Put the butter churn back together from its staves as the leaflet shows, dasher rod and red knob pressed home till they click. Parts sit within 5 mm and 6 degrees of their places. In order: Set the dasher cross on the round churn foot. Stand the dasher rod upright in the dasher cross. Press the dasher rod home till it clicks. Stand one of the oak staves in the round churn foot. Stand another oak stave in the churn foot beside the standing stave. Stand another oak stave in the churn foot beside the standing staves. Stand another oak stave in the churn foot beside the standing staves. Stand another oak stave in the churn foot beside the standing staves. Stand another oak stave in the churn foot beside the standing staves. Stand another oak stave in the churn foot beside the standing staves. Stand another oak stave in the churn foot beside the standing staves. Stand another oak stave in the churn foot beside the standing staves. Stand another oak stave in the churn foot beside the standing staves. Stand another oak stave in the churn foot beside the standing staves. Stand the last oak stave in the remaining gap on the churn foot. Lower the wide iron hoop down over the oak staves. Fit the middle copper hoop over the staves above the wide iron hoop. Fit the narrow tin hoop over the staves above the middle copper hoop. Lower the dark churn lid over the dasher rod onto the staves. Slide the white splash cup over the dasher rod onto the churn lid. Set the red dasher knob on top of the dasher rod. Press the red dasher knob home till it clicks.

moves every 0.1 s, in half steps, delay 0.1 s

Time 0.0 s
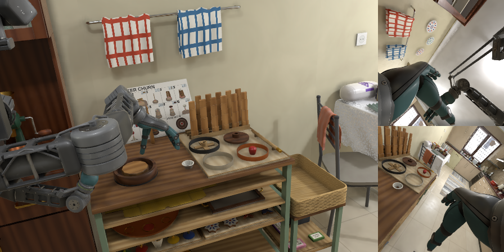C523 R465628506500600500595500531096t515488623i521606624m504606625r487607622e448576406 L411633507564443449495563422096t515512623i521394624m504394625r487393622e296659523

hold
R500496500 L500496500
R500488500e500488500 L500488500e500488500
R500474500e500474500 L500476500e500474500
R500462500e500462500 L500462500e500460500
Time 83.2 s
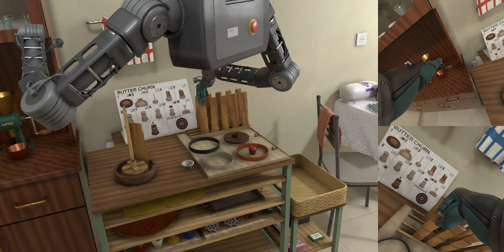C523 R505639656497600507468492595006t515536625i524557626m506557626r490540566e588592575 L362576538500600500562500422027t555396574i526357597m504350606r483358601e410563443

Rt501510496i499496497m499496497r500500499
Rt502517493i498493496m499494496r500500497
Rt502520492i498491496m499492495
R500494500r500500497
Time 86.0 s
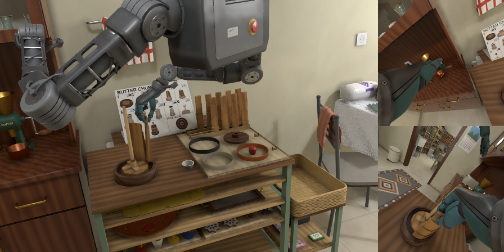C523 R444629580489599496409488460003t515538624i524555625m506556625r490543556e559590604 L362576538500600500562500422027t555396574i526357597m504350606r483358601e410563443

hold
hold
hold
R498502501500498500500
R494504501501494497500
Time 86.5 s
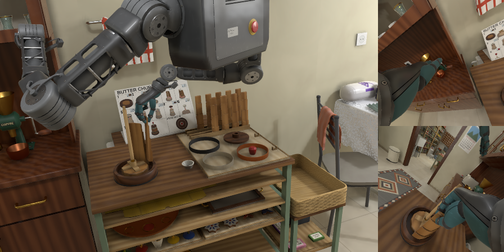C523 R444629580489599496409488460003t515538624i524555625m506556625r490543556e559590604 L362576538500600500562500422027t555396574i526357597m504350606r483358601e410563443

R491506500502490495500
R488504499502490495500
R490506498502492495500
R489506496501492497500
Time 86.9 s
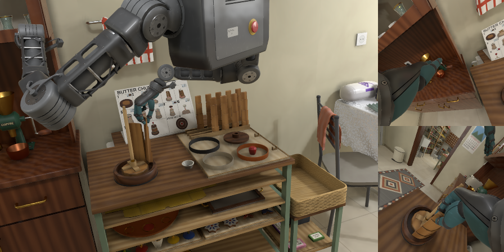C523 R443630580491600497411491456003t515538624i524555625m506556625r490543556e556590606 L362576538500600500562500422027t555396574i526357597m504350606r483358601e410563443

R490506498
R491506500500496500500
R496508500500496500500
R496510500
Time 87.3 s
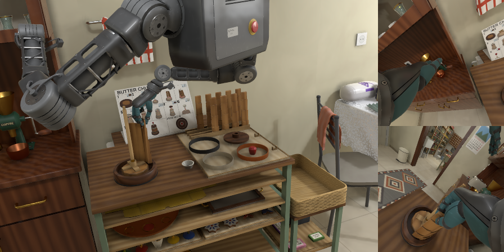C523 R441631580493600497413492452003t515538624i524555625m506556625r490543556e553589606 L362576539500600500562500422027t555396574i526357597m504350606r483358601e410563443

R497512499
R497512499500498500500
R498512501
R496510502502498499500
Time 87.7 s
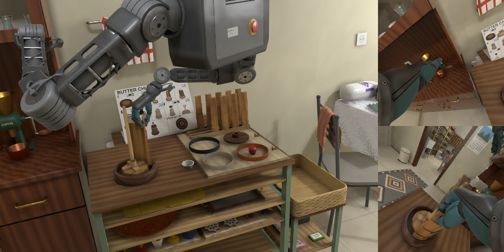C523 R440634579493600497414493450003t515538624i524555625m506556625r490543556e552590606 L362576538500600500562500422027t555396574i526357597m504350606r483358601e410563443

R497510499
R497512499
R497512499501500497500
R497512499
